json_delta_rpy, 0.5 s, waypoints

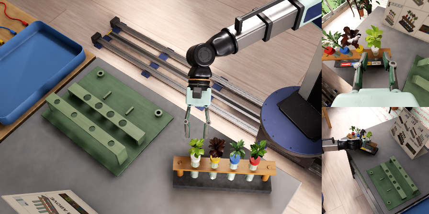R 797 120 196, 49 64 -59, 80 -61 0, 41. Base. Camera 1137 563 1164, -26 -50 -83, -85 53 -5

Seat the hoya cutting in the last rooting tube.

{"arm": {"position": {"x": -45.4, "y": -59.4, "z": 73.8}, "rotation": {"roll": -6.2, "pitch": 4.5, "yaw": -0.2}, "grip": 1.00}, "base": {"forward": -0.1, "left": 0.4, "turn_left": 0.0}}
